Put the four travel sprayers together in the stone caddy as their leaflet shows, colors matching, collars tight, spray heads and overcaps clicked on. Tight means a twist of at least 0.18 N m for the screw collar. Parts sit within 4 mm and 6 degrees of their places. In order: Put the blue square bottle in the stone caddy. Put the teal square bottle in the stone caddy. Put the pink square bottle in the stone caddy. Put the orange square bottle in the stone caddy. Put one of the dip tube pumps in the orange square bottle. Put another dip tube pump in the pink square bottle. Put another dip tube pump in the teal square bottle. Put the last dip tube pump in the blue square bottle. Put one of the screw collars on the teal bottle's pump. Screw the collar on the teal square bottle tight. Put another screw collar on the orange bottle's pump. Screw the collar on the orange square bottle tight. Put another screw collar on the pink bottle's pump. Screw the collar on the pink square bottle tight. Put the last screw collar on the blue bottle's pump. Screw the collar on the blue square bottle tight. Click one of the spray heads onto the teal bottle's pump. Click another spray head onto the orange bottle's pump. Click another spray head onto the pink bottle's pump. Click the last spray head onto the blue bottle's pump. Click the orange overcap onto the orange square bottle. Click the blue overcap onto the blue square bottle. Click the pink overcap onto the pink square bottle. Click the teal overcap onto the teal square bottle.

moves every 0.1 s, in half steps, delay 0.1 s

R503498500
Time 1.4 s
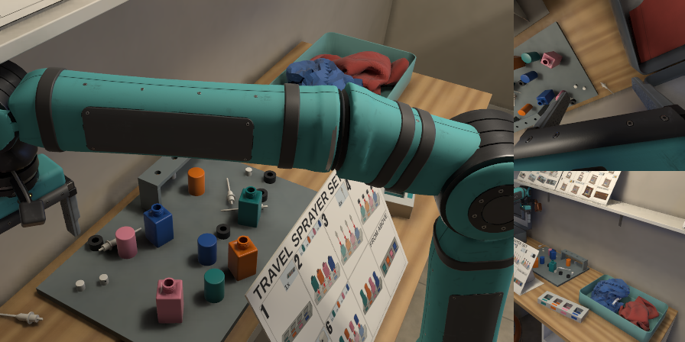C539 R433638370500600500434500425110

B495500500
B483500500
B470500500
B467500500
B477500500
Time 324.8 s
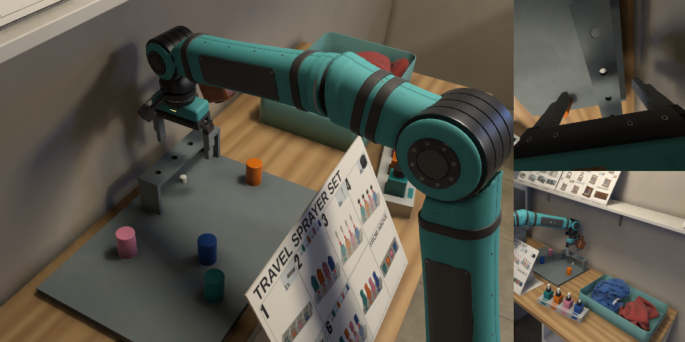C539 R470676484504600509411500545110

R527478492519442494460
R531492490524430495470
R530498488526424496463
R528506490527422498500
R524508489527420503492
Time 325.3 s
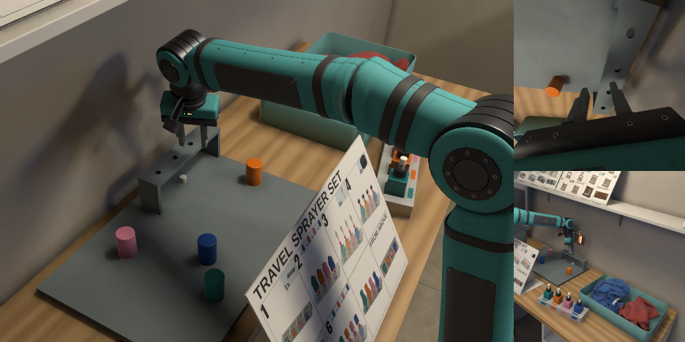C539 R475673482500597524400500502030

R521512490527420505500
R518514490526420510500
R513520489525420513500
R510524492523422515500
R502528494520424517500
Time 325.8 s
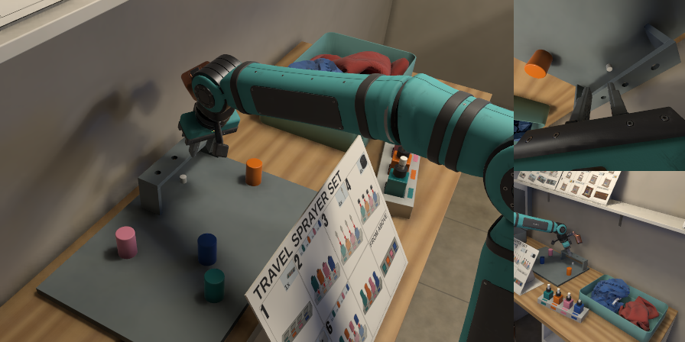C539 R479676480477591536416500446029

R495532496518428519500
R486540501514438517500
R477550506512452515500
R470554512507468511500
R470550513
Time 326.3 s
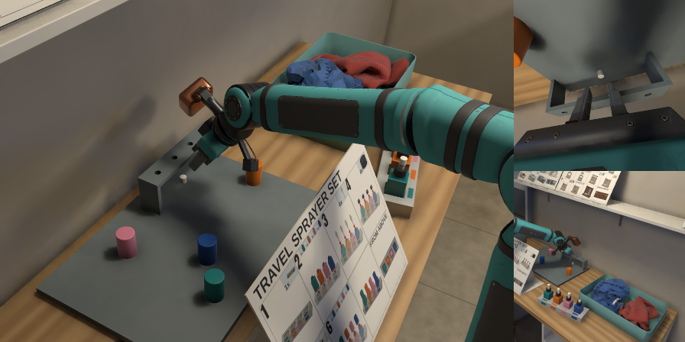C539 R476685480452583529448500415029

R479534511
R490518504500498500500
hold
hold
hold
R490514504
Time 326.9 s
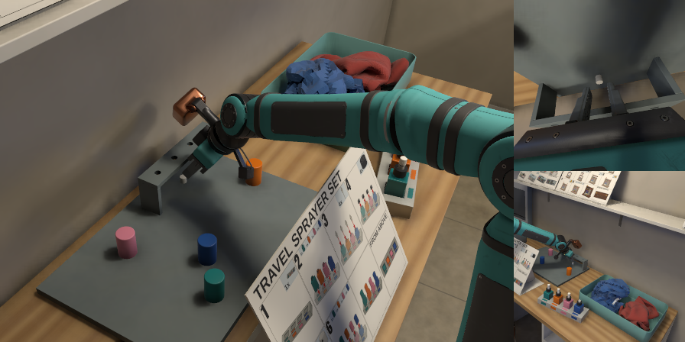C539 R473691482450582527452500412029

R480530509
R475540511
R477536511
R484524507
R487518504
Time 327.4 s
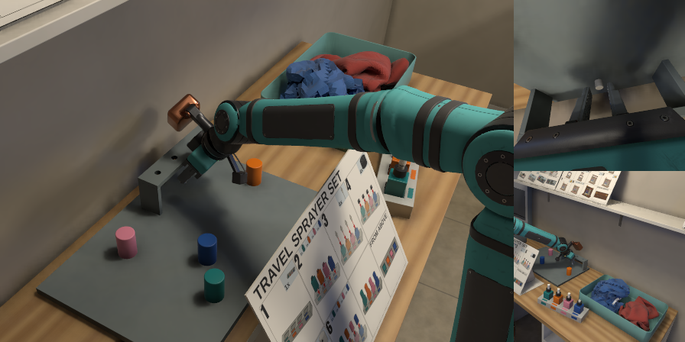C539 R469697484450582527452500412029

R492512503
R494506503500500500480
R497502500
hold
hold
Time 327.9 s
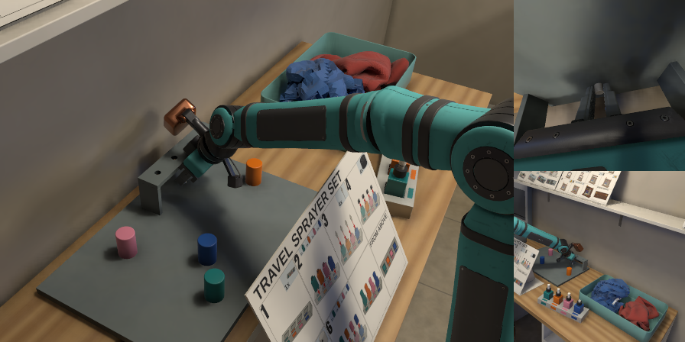C539 R467700485450582527452500412014

R503494497
R514476492
R530452484
R550418473
R568396466
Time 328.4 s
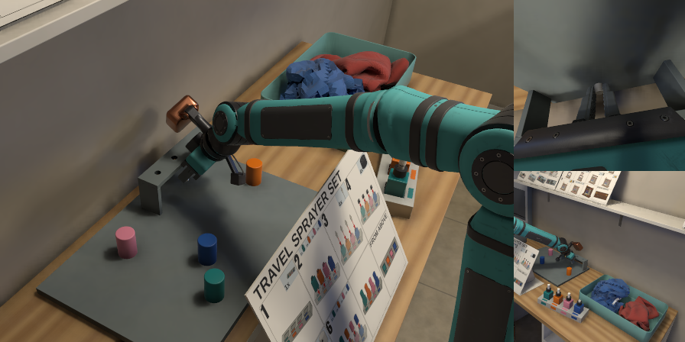C539 R470695484450582527452500412014

R591392475
R612402490
R632430515
R644454537500498500500
R650474551
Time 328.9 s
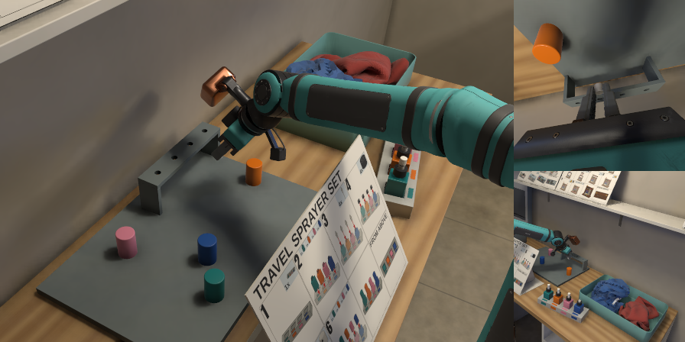C539 R491676482449582527452500412014

R651484558
R652488563501498499500
R654488562
R653488563
R655488562501498499500
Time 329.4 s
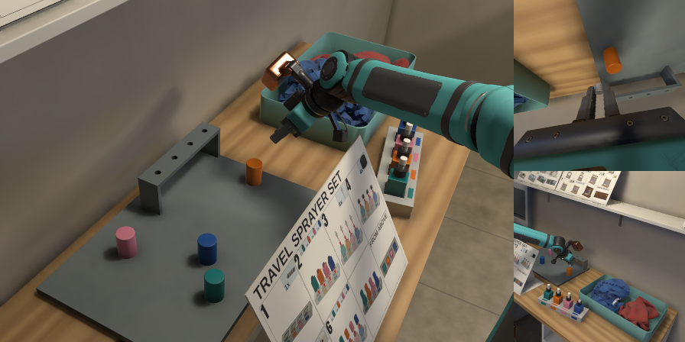C539 R522673494448582526454500411014

R653488564
R653488564499498499500
R654488563499498499500
R655488562
R655488563501498499500
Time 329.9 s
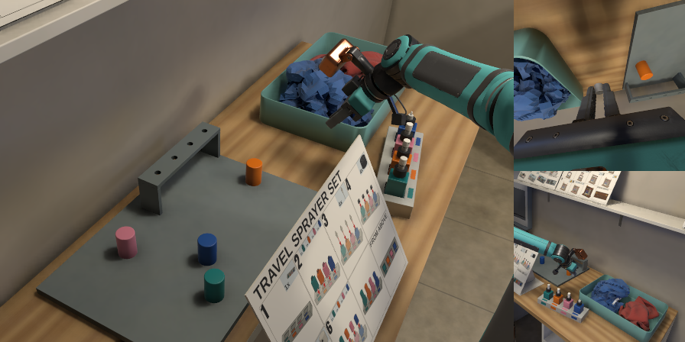C539 R554671507448582525456499410014

R653490562501498499500
R653488563
R652490562500498497500
R642488557
R628490551
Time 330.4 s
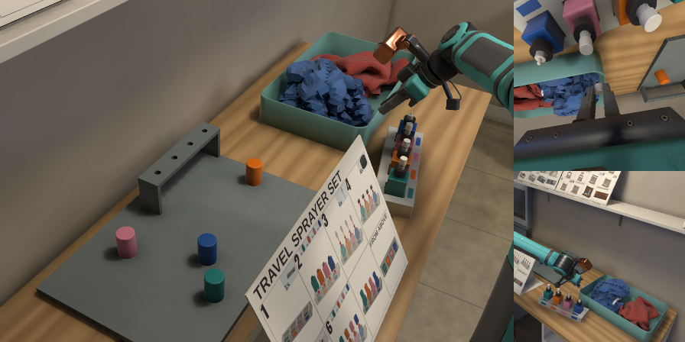C539 R586668520448582525457500410014

R601492541
R575494530500500500500
R544496517
hold
hold
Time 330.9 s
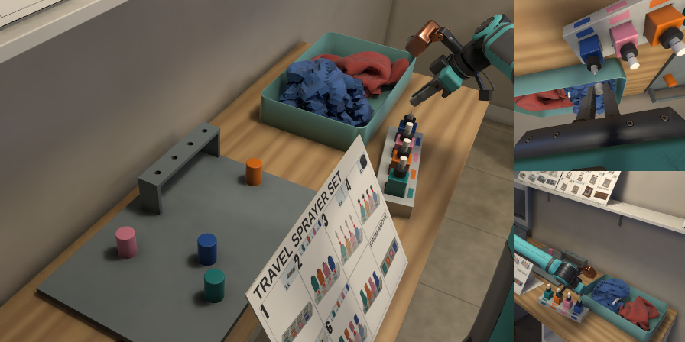C539 R603667527448582524457500410014

hold
hold
R499510499
R499522499
R499526499
R499522499
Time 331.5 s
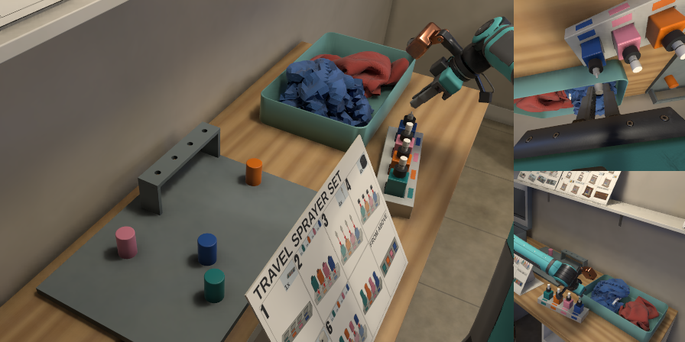C539 R604670527448582524457500410014

R500514497
R500510497
R500508497
R500506497
R500506497
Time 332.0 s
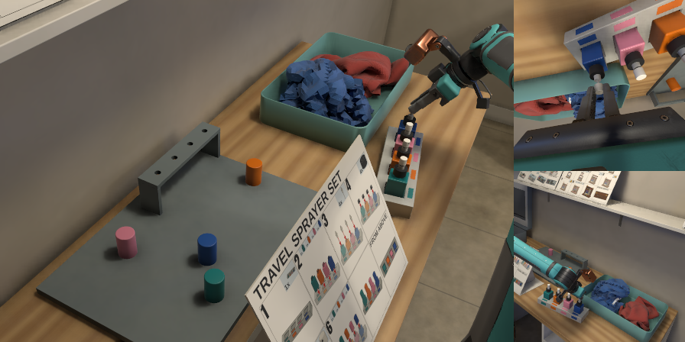C539 R603673528448582525457500410014

R500506497
hold
hold
R500510497
R500514497
R500520497
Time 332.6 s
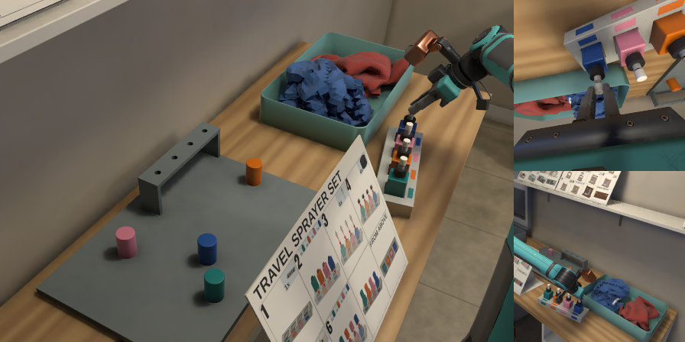C539 R604674528448582525457500410014

R500522497
R500522497
R500518497
hold
hold
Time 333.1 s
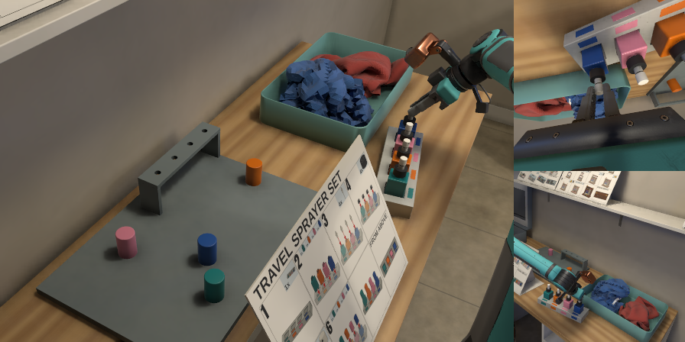C539 R604675528447581525457500410014

R499510499
R499498499
R499490499
R499484499
R499480496
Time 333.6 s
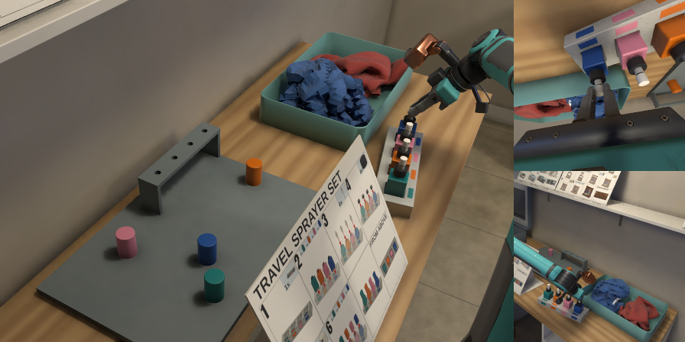C539 R604676528448582524457500410014

R499482496
R500488497
hold
R500496497
hold
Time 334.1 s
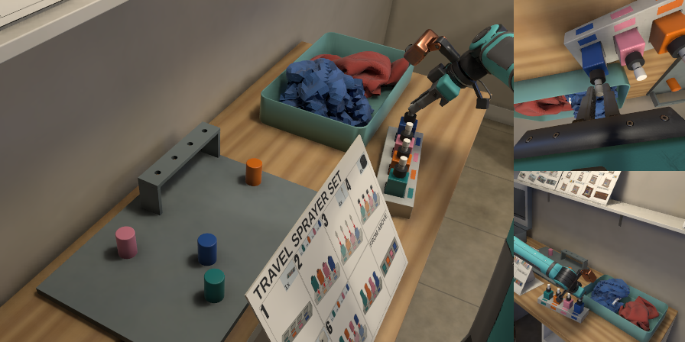C539 R603673528448582524457500410014

hold
hold
R500506497
R500514497
R500516497
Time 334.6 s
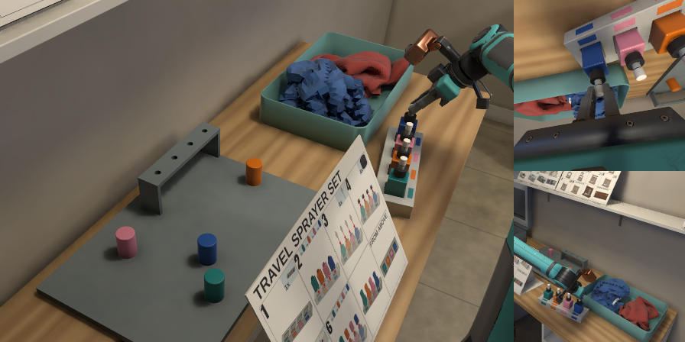C539 R603673528448582525457500410014

R501510499500500500524
hold
hold
R500496497
R500498497499500496500
